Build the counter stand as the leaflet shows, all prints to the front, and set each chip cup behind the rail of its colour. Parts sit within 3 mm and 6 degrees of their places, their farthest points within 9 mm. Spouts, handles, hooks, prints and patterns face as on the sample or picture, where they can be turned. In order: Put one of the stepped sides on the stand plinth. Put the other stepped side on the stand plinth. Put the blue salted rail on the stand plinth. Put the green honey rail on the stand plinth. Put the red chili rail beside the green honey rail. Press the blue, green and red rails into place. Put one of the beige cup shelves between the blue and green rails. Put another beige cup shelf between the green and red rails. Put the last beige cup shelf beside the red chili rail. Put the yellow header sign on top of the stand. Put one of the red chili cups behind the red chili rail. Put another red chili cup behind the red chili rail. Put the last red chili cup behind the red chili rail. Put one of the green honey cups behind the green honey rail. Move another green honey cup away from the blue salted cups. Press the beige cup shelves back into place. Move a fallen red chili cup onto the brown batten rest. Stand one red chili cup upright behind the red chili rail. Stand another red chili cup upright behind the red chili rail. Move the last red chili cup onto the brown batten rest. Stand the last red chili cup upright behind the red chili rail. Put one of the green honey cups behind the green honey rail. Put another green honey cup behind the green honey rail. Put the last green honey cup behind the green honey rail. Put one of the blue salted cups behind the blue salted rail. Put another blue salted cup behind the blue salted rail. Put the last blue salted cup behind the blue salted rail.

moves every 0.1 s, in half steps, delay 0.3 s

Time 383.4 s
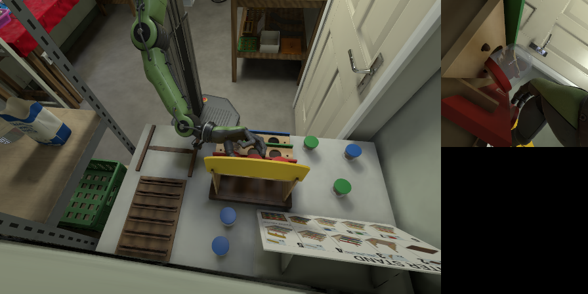C558 R516633326554506416584501554057t515511624i524582626m506582625r490540565e443586406

R497490508519498507500
R496496507522502510500
R496494507525504509500
R495496508525504509500
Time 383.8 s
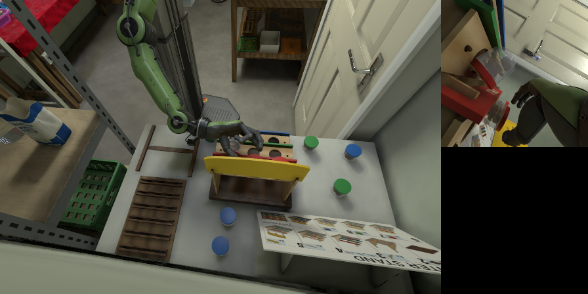C558 R515631328558517420581499559056t515511624i523582626m506582625r490540566e436582403

R495496508525506509500
R495496511527508510500
R494496513528510511500
R493496515530512512500
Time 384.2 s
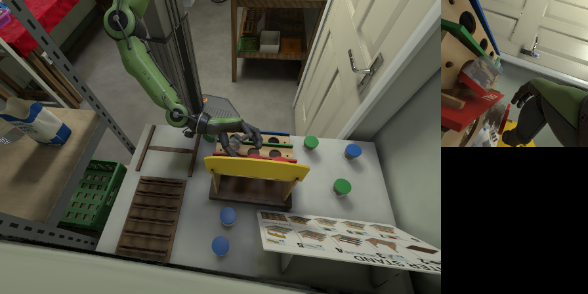C558 R514631329554534423583494556056t515511624i523582626m506582625r490540566e431575401

R492496516530514512500
R494498517531516511500
R493498519531520511500
R493500519533522512500
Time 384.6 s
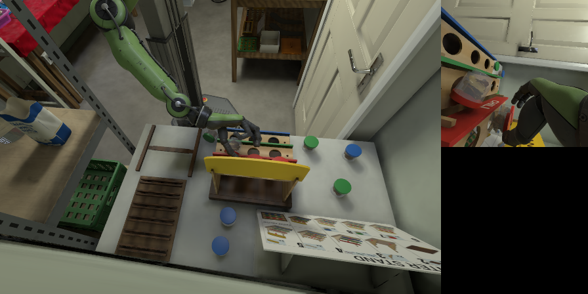C558 R512631332544555429588491547056t515511624i523582626m506582625r490540566e427566397

R494502520532522509500
R494504520529524507500
R491504521527526506500
R490506520528528504500
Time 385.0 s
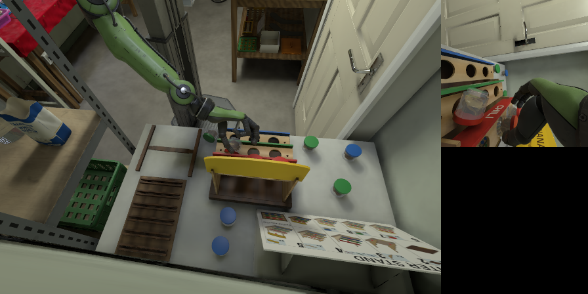C558 R510632336529573438594488531056t515511624i523582626m506582625r490540566e426557394

R487510520528530501500
R488512518524530499500
R489512517523532498500
R490514515522532495500
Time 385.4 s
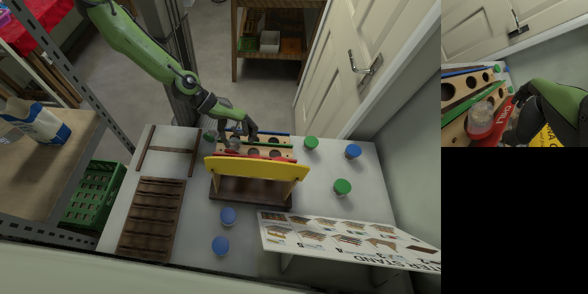C558 R507634341516585449599487509056t515511624i523582626m506582625r490540566e426551391

R489514514519532493500
R490514512517532492500
R492512512515530491500
R495510508514528490500
